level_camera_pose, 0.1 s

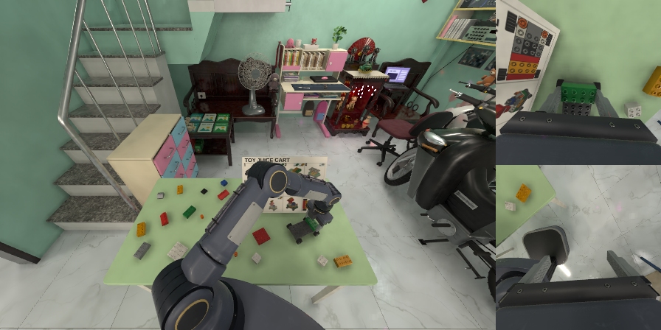R 503 489 -34, 0 100 1, 87 1 -50, 110. L 308 734 395, -1 100 0, 38 0 -92, 63. Base. Camera 1505, 0 68 74, 100 0 0
R626622242500600501587501450110 L577683349499600500538500408063 B500500500

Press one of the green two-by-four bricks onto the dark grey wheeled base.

L577684349500600500538500408076
